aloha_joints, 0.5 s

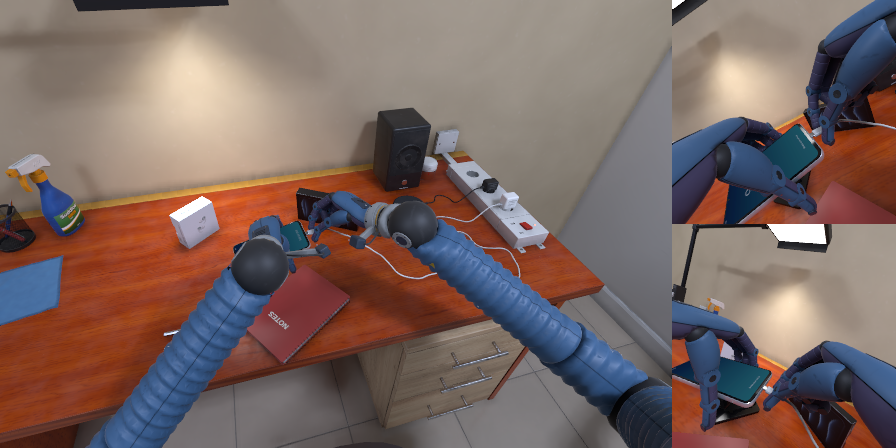R joints 19 40 -25 126 -143 46 -141, 649 -133 142, 30 57 -77, 87 17 46, 1, tips 17 30 144, 15 56 143, 6 35 80, -9 31 71. L joints 28 13 -46 122 -11 -85 61, 639 -62 109, 37 -25 -89, -93 -15 -34, 66, tips 14 0 146, 22 -85 142, 5 -77 142, -11 -80 137. Torso joints 364. Camera 93 -25 667, 72 -20 -66, -26 -97 1
[0.480, 0.227, -0.796, 2.133, -0.195, -1.480, 1.063, 0.57, 0.014, 0.000, 0.146, 0.022, -0.085, 0.142, 0.005, -0.077, 0.142, -0.011, -0.080, 0.137, 0.332, 0.701, -0.433, 2.192, -2.490, 0.801, -2.460, 0.00, 0.017, 0.030, 0.144, 0.015, 0.056, 0.143, 0.006, 0.035, 0.080, -0.009, 0.031, 0.071, 0.364]

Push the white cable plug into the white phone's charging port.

[0.481, 0.226, -0.797, 2.134, -0.196, -1.482, 1.062, 0.44, 0.017, -0.026, 0.148, 0.021, -0.060, 0.139, 0.006, -0.074, 0.142, -0.011, -0.076, 0.137, 0.332, 0.701, -0.432, 2.192, -2.490, 0.801, -2.460, 0.00, 0.018, 0.070, 0.137, 0.021, 0.017, 0.120, 0.006, 0.035, 0.074, -0.009, 0.033, 0.063, 0.364]
